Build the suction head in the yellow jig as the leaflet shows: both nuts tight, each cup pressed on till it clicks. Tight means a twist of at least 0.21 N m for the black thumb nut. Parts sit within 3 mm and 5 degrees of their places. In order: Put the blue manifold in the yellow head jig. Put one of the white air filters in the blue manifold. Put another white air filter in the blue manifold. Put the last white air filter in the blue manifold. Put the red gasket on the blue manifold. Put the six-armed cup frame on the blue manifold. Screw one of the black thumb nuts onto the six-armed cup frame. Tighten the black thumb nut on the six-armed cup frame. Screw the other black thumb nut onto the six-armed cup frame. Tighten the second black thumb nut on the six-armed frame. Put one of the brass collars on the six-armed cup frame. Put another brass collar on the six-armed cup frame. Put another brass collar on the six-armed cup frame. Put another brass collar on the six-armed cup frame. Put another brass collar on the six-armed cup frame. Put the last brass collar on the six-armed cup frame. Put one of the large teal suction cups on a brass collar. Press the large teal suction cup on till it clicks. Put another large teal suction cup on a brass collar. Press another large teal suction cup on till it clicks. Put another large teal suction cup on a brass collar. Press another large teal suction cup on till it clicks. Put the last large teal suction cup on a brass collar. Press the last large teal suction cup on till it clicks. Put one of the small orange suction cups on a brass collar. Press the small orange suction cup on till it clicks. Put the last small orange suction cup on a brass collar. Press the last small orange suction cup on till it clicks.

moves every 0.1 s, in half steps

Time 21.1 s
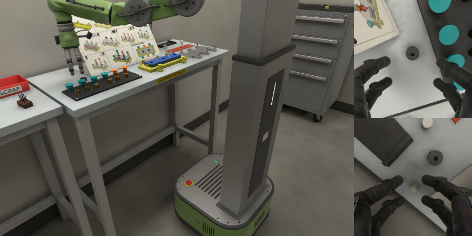C530 R454581629500600500507500400027t518478646i518521646m482521646r482479646e520518587 L393581500501600500538499408069t518542647i518458646m482458646r482542646e469524486

L499528502
hold
L504498501499502502500
hold
hold
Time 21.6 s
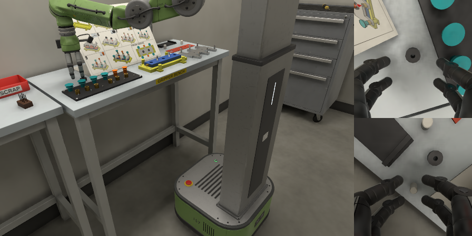C530 R454581629500600500507500400027t518478646i518521646m482521646r482479646e520518587 L393584500500600500537500407069t518542647i518458646m482458646r482542646e469527486

hold
hold
hold
L504496501
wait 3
R502510499e497510503 L502498501
R502524499
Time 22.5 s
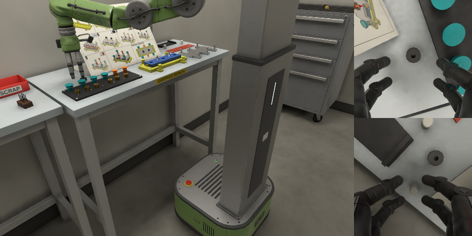C530 R454583629500600500507500400027t518478646i518521646m482521646r482479646e520519587 L393584501500600500537500407069t518542647i518458646m482458646r482542646e469527486

R505534497
R502530499
R504528499
R504518499
R504510499
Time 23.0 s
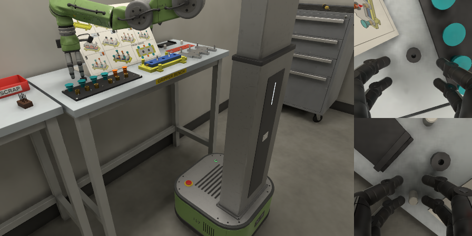C530 R454590629500600500507500400027t518478646i518521646m482521646r482479646e520521587 L393584501500600500537500407069t518542647i518458646m482458646r482542646e469527486

hold
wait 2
Rt500505500i500495500m500495500r500505500 Lt500494500i500506500m500506500r500494500
Rt500510500r500510500 Lt500489500i500511500m500511500r500489500
Ri500495500m500495500r500505500 Lt500488500i500512500m500512500r500488500
Rt500504500i500495500m500495500r500505500 Lt500489500i500511500m500511500r500489500
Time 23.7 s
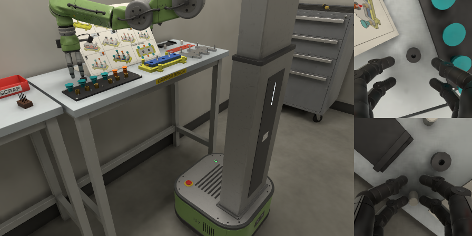C530 R454590629500600500507500400016t518485646i518517647m482517647r482484647e520521587 L393584501500600500537500407054t518535647i518464646m482465647r482536646e469527486

Rt500502500i500495500m500495500r500503500 Lt500496499i500505499m500506499r500495499
Ri500499499m500498499r500502499 Lt500499500i500501500m500501500r500499500
Rt500504498i500495497m500494497r500507497 Lt500499500i500501500m500501500r500499500
Rt500507497i500491496m500489495r500512495 Lt500495499i500506499m500506499r500494499
Rt500507497i500490496m500487495r500513495 Lt500498500i500501500m500502500r500499500
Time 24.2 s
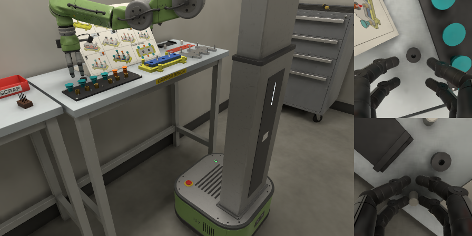C530 R454590629500600500507500400003t518491645i518510644m482514646r482487646e520521587 L393584501500600500537500407038t518527646i518472646m482473646r482528646e469527486

Lt500498500i500503500m500503500r500497500
Rr500512495 Lt500501501i500499501m500498501r500501501
Rt500497502i500505502m500497499r500504499
Rt500497501
Rt500497501
Rt500502499i500497499m500492497r500509497
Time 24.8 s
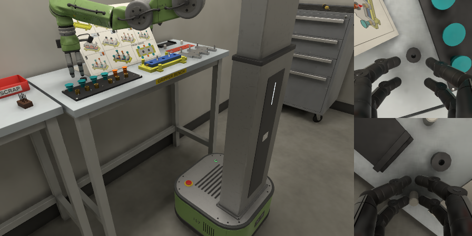C530 R454590629500600500507500400004t518491645i518511645m482515646r482487646e520521587 L393584501500600500537500407037t518526647i518473647m482474647r482527647e469527486

Rt500505498i500492497m500487495r500513495
R504486499
R504466499r500512495
R506444500t500499500i500501500m500492497r500508497
R509426498t500497501i500505502m500497499r500503499
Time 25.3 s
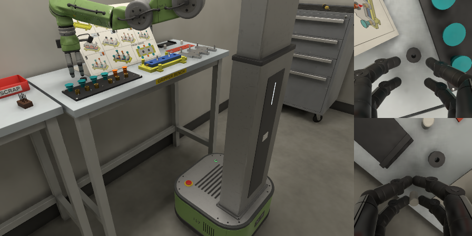C530 R455584629499600500507500400000t518493644i518507643m482515646r482488646e520520587 L393584501500600500537500407037t518526647i518473647m482474647r482527647e469527486

R518432495
R532454490t500501500i500499500m500492497r500508497
R553480476t500505498i500493497m500487495r500513495
R572494454
R582500432
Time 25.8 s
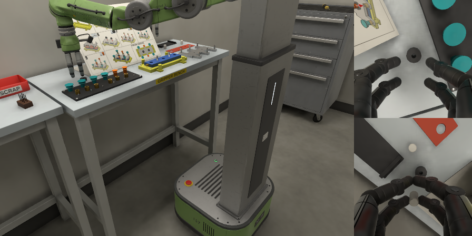C530 R466574622499600500507500400000t518494644i518507644m482515646r482488646e529526582 L393584501500600500537500407037t518526647i518473647m482474647r482527647e469527486

R587500415499500498500t500499500i500500499m500492497r500508497
R578500402499510498500t500496501i500504501m500497499r500503498
R558502392499526498500
R533502387497544497500t500499501i500502501m500494498r500506498
R511502384497556497500t500504499i500495498m500489496r500511496
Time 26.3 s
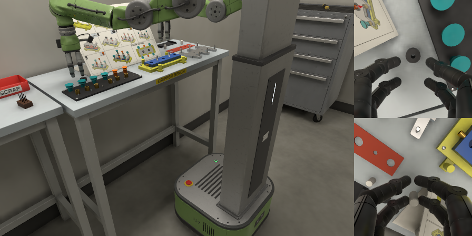C530 R481573596498600501484500401003t518491645i518510644m482515646r482487646e547536565 L393583501500600500537500407037t518526647i518473647m482474647r482527647e469527486

R493502381497568497500t500506498i500493497m500487495r500513495
R480502375497580497500
R471500369498588499500r500512495
R468500366498590499500t500497501i500505502m500497499r500503499
R470500366498588499500
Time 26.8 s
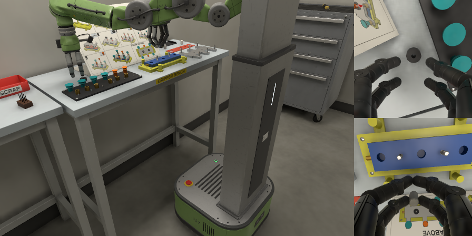C530 R474574563500600501422501437000t518493644i518508644m482515646r482487646e546539555 L393584501500600500537500407037t518526647i518473647m482474647r482527647e469527486

R469502368498586501500t500497501i500504502
R470506379498576501500t500501499i500497499m500491497r500509497
R476516395498562501500t500505498i500492497m500487495r500513495
R483526422498544501500
R492534454498528501500r500512495
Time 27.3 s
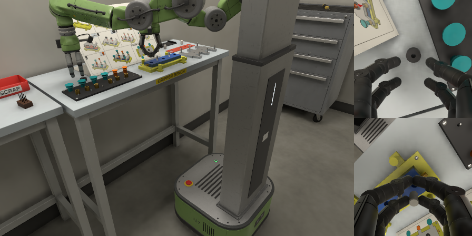C530 R468578537500600501401500488000t518494644i518507643m482515646r482488646e540542545 L393584501500600500537500407037t518526647i518473647m482474647r482527647e469527486

R498530479498514501500t500499500i500501500m500492497r500508497
Rt500497502i500505502m500497499r500503499
R502502499499502502500t500497501
Rt500499500i500501500m500494498r500506498
Rt500504498i500494498m500489496r500511496
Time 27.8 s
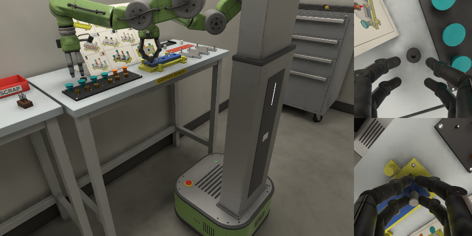C530 R467581535499600500400499492003t518491645i518510644m482515646r482487646e539545545 L393584501500600500537500407037t518526647i518473647m482474647r482527647e469527486

Rt500505498i500492497m500487495r500512495
R504500501r500512495
R506502502i500496498
R506504502t500497502i500505502m500497499r500503499
R504506501
